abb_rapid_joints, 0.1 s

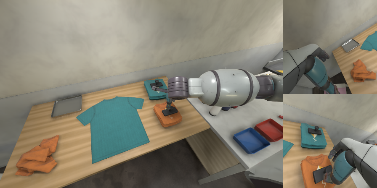R joints 87 72 -84 135 37 -95 109, 545 -348 151, 0 0 -100, 70 -71 0, 54, tips 21 20 154, 30 95 155, 6 95 155. L joints 15 62 48 126 74 -102 14, 466 555 414, 0 0 -100, -100 0 0, 119, tips 21 13 152, 30 -130 154, 6 -130 154. Torso joints 487. Base. Head -20 45. Camera 188 -28 674, 66 -24 -71, -34 -94 0
T_ROB_R: MoveAbsJ [86.6,72.1,-83.6,134.8,36.9,-95.4,109.1], vmax, fine, tool0;
T_ROB_R: g_MoveTo 54.3;
T_ROB_R: Set_thumb [21.0,20.5,153.5];
T_ROB_R: Set_index [29.5,95.4,154.6];
T_ROB_R: Set_middle [5.8,95.0,154.6];
T_ROB_L: MoveAbsJ [15.1,62.2,48.3,125.8,74.4,-102.0,13.9], vmax, fine, tool0;
T_ROB_L: g_MoveTo 119.0;
T_ROB_L: Set_thumb [21.4,13.5,151.9];
T_ROB_L: Set_index [29.9,-129.6,153.6];
T_ROB_L: Set_middle [5.7,-130.1,154.5];
Set_torso [487.0];
Set_base [0.0,0.0,0.0];
Set_head [-20.0,45.0];

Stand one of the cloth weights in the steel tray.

T_ROB_R: MoveAbsJ [86.4,72.4,-83.6,135.0,36.7,-95.2,109.2], vmax, fine, tool0;
T_ROB_R: g_MoveTo 54.0;
T_ROB_R: Set_thumb [21.2,20.5,153.5];
T_ROB_R: Set_index [29.5,95.5,154.5];
T_ROB_R: Set_middle [5.8,94.7,154.3];
